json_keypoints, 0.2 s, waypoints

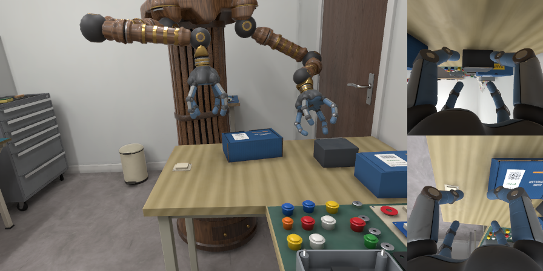R 564 -261 209, 12 -4 -99, 89 44 9, 109, tips 0 -49 179, 49 0 179, 0 79 179, -78 0 179. L 729 174 104, 68 -30 -67, -14 84 -53, 100, tips 0 60 179, 60 0 179, 0 -60 179, -60 0 179. Base. Camera 1510 -675 440, -88 36 -31, 40 91 -8
{"right": {"points": [550.3, -257.2, 328.5, 506.9, -289.8, 203.5, 622.0, -233.1, 215.2], "thumb": [0.0, -49.4, 178.8], "index": [49.5, 0.2, 178.9], "middle": [0.1, 79.0, 178.8], "ring": [-78.4, 0.4, 178.6]}, "left": {"points": [646.9, 210.8, 183.6, 720.1, 224.5, 72.0, 737.4, 124.2, 135.5], "thumb": [0.0, 59.7, 179.0], "index": [60.0, 0.2, 178.8], "middle": [0.2, -59.8, 178.8], "ring": [-59.7, -0.1, 179.1]}, "base": [0.0, 0.0, 0.000]}

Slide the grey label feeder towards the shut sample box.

{"right": {"points": [550.0, -260.0, 329.6, 507.5, -292.1, 205.2, 619.4, -237.2, 215.7], "thumb": [0.0, -49.1, 178.6], "index": [49.3, 0.1, 178.8], "middle": [0.1, 75.5, 178.8], "ring": [-75.0, 0.4, 178.7]}, "left": {"points": [692.5, 205.9, 161.7, 768.5, 215.0, 51.6, 780.1, 114.9, 116.5], "thumb": [0.0, 59.8, 178.9], "index": [59.3, 0.2, 178.7], "middle": [0.2, -59.9, 178.8], "ring": [-59.8, -0.1, 179.0]}, "base": [0.2, 0.0, 0.000]}
